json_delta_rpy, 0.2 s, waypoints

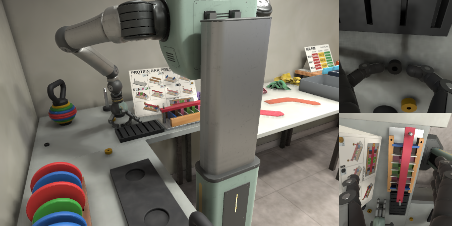R 422 -209 261, 0 0 -100, -99 -15 0, 126, tips 0 -76 145, 23 74 147, 0 74 147, -23 74 147. L 494 248 0, 0 -4 -100, 3 100 -4, 34, tips 0 27 128, 23 -101 131, 0 -25 131, -23 -100 131. Base. Camera -649 457 548, 84 -37 -39, -42 -91 -4

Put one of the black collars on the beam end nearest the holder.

{"right": {"position": {"x": 0.8, "y": 0.2, "z": -0.4}, "rotation": {"roll": 0.0, "pitch": 0.0, "yaw": -0.1}, "thumb": {"thumb_x": 0.0, "thumb_y": 0.7, "thumb_z": 0.1}, "index": {"index_x": 0.0, "index_y": -0.6, "index_z": 0.3}, "middle": {"middle_x": 0.0, "middle_y": -0.9, "middle_z": 0.2}, "ring": {"ring_x": 0.0, "ring_y": -0.4, "ring_z": 0.2}}, "left": {"position": {"x": -0.3, "y": -0.6, "z": -3.8}, "grip": 0.23, "thumb": {"thumb_x": 0.0, "thumb_y": -3.0, "thumb_z": 1.0}, "index": {"index_x": 0.0, "index_y": -2.0, "index_z": -2.0}, "middle": {"middle_x": 0.0, "middle_y": 4.0, "middle_z": 0.0}, "ring": {"ring_x": 0.0, "ring_y": -2.4, "ring_z": -2.3}}, "base": {"forward": 0.1, "left": 0.1, "turn_left": 0.0}}
